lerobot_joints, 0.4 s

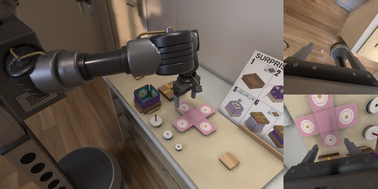R joints 104 49 -124 89 -67 10 -130, 536 -433 80, 0 0 -100, -98 18 0, 86. L joints 131 35 -135 85 -75 35 131, 564 386 297, 0 0 -100, 0 -100 0, 110. Torso joints 737. Camera 27 -799 693, 44 59 -67, 74 -66 -10
{"right_j1.pos": 103.8, "right_j2.pos": 48.5, "right_j3.pos": -123.8, "right_j4.pos": 89.4, "right_j5.pos": -66.8, "right_j6.pos": 9.6, "right_j7.pos": -129.7, "right_grip.pos": 78, "left_j1.pos": 131.4, "left_j2.pos": 34.6, "left_j3.pos": -134.9, "left_j4.pos": 84.7, "left_j5.pos": -75.1, "left_j6.pos": 34.5, "left_j7.pos": 131.3, "left_grip.pos": 100, "t1.pos": 737.3}

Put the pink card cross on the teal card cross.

{"right_j1.pos": 100.4, "right_j2.pos": 48.0, "right_j3.pos": -123.8, "right_j4.pos": 88.1, "right_j5.pos": -64.2, "right_j6.pos": 8.0, "right_j7.pos": -129.9, "right_grip.pos": 78, "left_j1.pos": 131.4, "left_j2.pos": 34.5, "left_j3.pos": -134.9, "left_j4.pos": 84.6, "left_j5.pos": -75.1, "left_j6.pos": 34.5, "left_j7.pos": 131.3, "left_grip.pos": 100, "t1.pos": 737.3}
